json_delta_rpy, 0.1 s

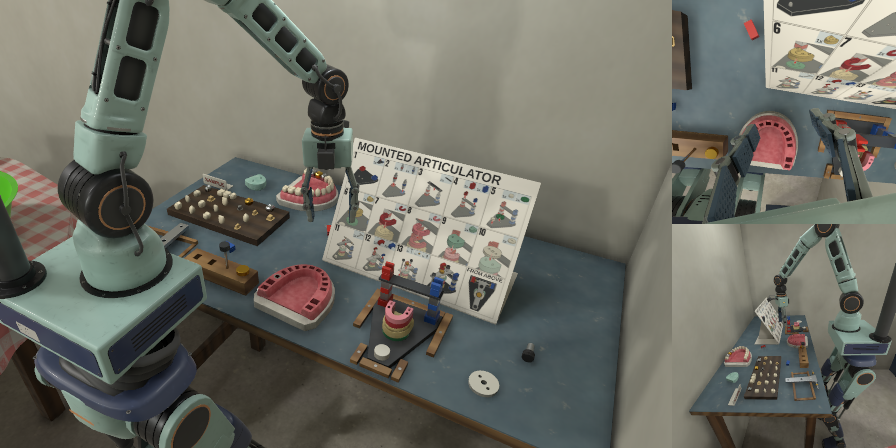R 404 -193 1010, 1 -4 -100, 39 -92 5, 76. Base. Camera -387 -623 1586, 73 39 -56, 47 -88 1

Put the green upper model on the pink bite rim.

{"arm": {"position": {"x": 11.0, "y": 20.6, "z": -1.5}, "rotation": {"roll": -0.3, "pitch": -0.2, "yaw": 2.2}, "grip": 0.57}}
